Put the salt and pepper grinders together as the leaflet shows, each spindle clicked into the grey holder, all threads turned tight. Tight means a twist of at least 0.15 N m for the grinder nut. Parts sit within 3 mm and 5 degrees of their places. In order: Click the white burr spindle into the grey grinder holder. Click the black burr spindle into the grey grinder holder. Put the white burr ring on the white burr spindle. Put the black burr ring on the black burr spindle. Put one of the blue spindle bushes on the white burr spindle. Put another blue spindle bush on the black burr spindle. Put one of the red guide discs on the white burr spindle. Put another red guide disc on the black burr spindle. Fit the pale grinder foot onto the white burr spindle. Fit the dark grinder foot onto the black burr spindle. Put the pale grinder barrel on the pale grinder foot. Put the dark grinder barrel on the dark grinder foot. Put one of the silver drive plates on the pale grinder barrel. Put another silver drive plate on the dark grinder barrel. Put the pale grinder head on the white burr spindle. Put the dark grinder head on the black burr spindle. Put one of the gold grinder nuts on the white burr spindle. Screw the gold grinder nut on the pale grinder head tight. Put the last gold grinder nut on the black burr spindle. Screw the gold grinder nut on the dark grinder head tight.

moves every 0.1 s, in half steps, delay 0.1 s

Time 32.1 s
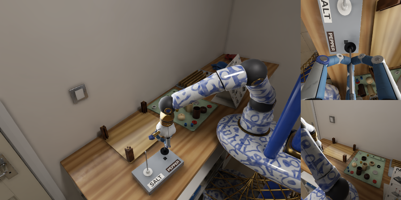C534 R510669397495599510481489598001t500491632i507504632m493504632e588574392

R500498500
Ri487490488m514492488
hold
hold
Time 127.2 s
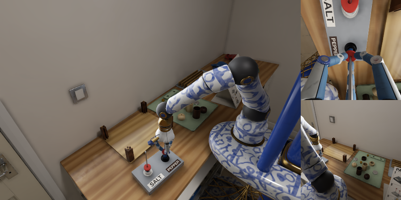C534 R510677397499600499481500598020t500482645i517509646m485508645e575567385

Rt500492501
Ri503502500m496502500
hold
Rt500501500m501499500
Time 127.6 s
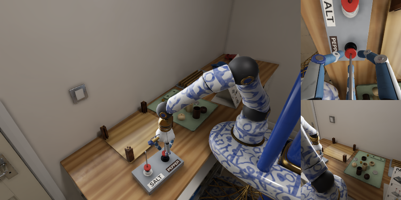C534 R510677397499600499481500598041t500472646i524514646m476514646e575567385

Rm501500500
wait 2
R509478518t500497500i502501500m498501500
R523458540
R541458569t500498500e535466534
R553472588
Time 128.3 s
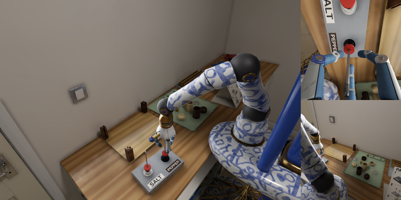C534 R512673400499600499481500598043t500470646i525515646m475515646e578564388

R557482597
R558484601
R558484601
R556486603
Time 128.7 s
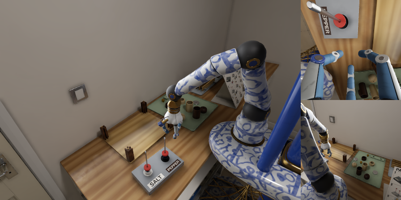C534 R524668420498600499481501598045t500470646i526515646m474515646e585558398

R553490605
R549494606
R543498608e490502527
R540502610
